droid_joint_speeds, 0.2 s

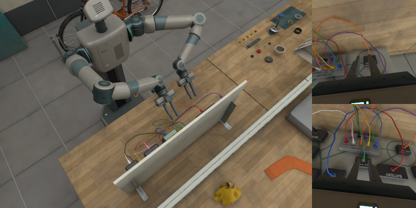R joints 110 3 -116 103 -123 72 -69, 693 70 1132, 71 0 -70, 0 100 0, 30. L joints 89 64 -117 130 -158 61 -88, 609 330 999, 70 -1 -71, 0 100 -1, 30. Torso joints 819. Base. Camera 1092 -351 2341, -39 28 -88, 61 79 -3

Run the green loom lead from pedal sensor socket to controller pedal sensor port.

[0.18, 0.25, 0.07, 0.67, 0.04, 0.25, 0.31, 0.77, 0.13, 0.24, 0.00, 0.12, 0.10, -0.03, -0.21, 0.77, 0.000, 0.000, 0.000, 0.00]
